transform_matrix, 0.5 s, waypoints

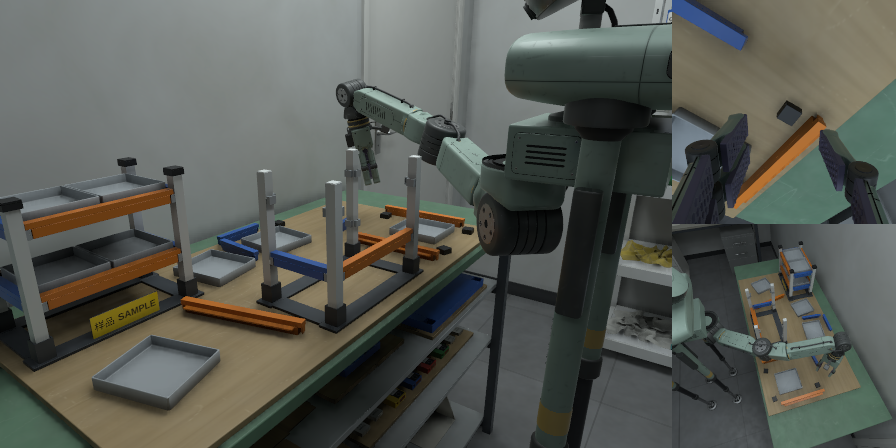R 770 -383 146, -18 -14 -97, 61 -80 0, 57. Base. Camera 1 809 461, 57 -76 -31, -80 -60 -1
matrix: 0.775 0.606 -0.180 0.770 0.590 -0.795 -0.138 -0.383 -0.227 0.000 -0.974 0.146; gripper: 0.057
base: 0.000 0.000 0.000

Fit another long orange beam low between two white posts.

matrix: 0.994 0.101 -0.030 0.741 0.101 -0.995 -0.002 -0.451 -0.030 -0.001 -1.000 0.095
